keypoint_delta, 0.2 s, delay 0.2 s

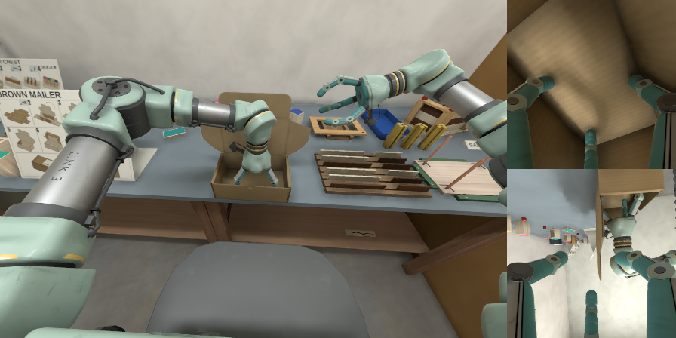R 209 222 473, -91 41 7, -29 -51 -81, 73, tips 0 -45 147, 39 22 146, -39 22 146. L 9 448 382, 0 100 0, 7 0 100, 112, tips 0 64 147, 55 -33 147, -54 -32 147. Base. Head 3 45. Camera 465, 0 71 71, 100 0 0

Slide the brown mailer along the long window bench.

R500500500501503504499498497t500500500i500500500m500500500 L501504500499501497500501505t500500499i496502501m497501500 B507485500 E499500
